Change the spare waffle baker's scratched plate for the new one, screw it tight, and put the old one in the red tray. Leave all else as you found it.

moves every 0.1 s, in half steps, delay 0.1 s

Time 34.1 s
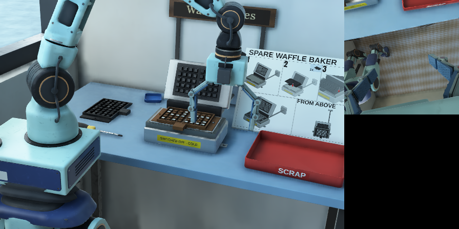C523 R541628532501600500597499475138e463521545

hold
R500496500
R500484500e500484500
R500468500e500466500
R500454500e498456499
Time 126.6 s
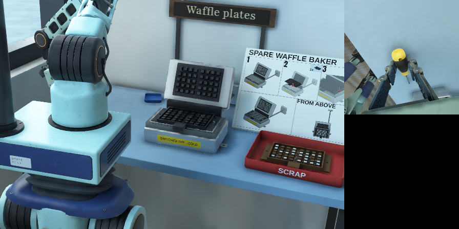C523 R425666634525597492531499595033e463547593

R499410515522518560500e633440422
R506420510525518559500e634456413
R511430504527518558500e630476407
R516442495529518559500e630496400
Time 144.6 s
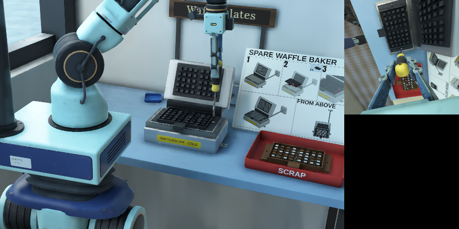C523 R544616612508600499518500598031e513518534

R501504498502450501500
R497510501500476500500
R500516500
hold
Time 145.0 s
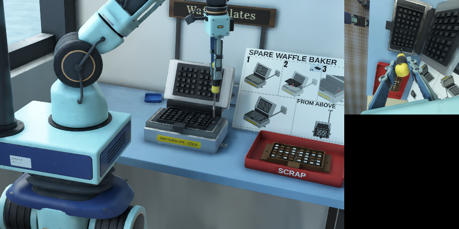C523 R544617612507600502485500599031e517520530

R501508498
hold
hold
R502508501499550502500
R501510503499598502500
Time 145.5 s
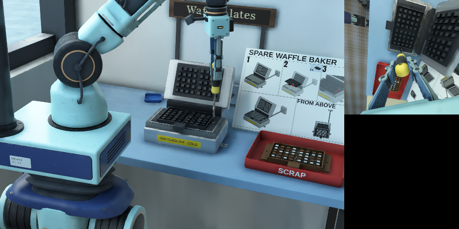C523 R544617612507600502485499599031e517520530

R498510504497616501500e479494539
R498510504496618498500e483498536
R501510503497618501500
R503510499497618501500
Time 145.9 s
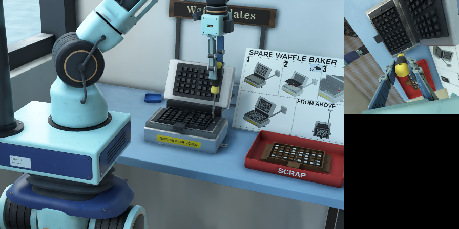C523 R544617613506600496560499580031e513519537

R501510498497618501500
R501510498497618501500
R501510498496618503500e495506522
R501510498495618504500e497506519
